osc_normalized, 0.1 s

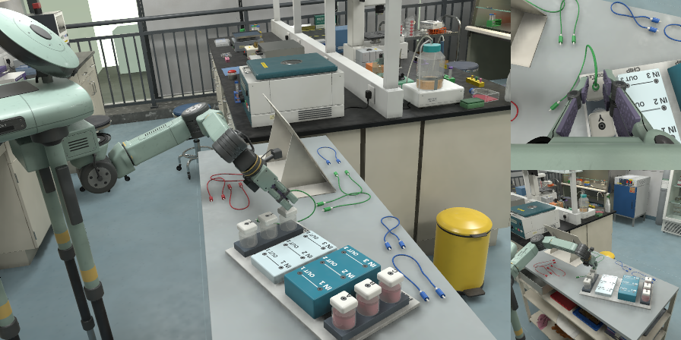R 599 -471 126, 59 -15 -80, -24 -97 0, 24. Base. Camera -135 -1398 750, 52 75 -41, 80 -59 -8

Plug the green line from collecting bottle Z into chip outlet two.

[-0.025, 0.005, 0.040, 0.000, 0.000, 0.000, 0.60, 0.000, 0.000, 0.000]
